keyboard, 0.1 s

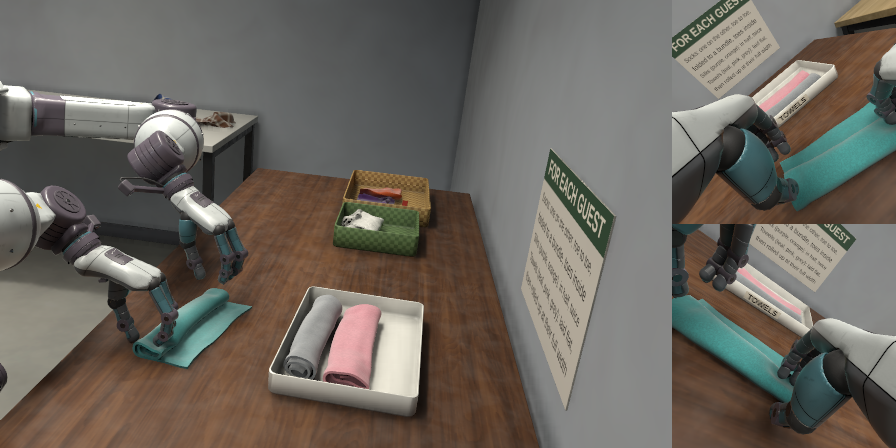R -279 573 975, 22 97 -7, 95 -23 -22, 37, tips 21 29 153, 30 86 154, 6 86 154. L -197 523 1141, 14 99 -5, -91 15 38, 37, tips 21 -29 153, 30 -87 154, 6 -87 155. Base. Camera 1402, 3 33 94, 100 -9 0

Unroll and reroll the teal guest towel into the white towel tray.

L> a8 f2 w2 l1
